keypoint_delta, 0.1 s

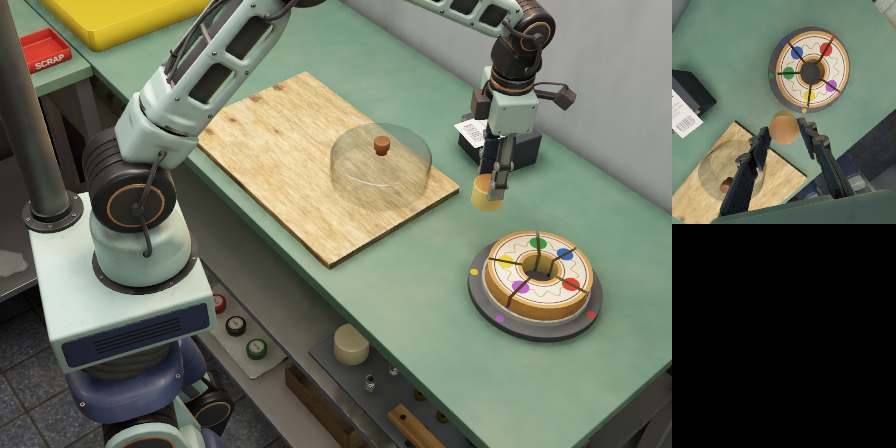R 264 868 971, 0 100 0, 10 0 -99, 49. Base. Camera 1054, 1 71 70, 100 -1 0

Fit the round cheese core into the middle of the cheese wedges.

R543503459503500493501500504 B500500500
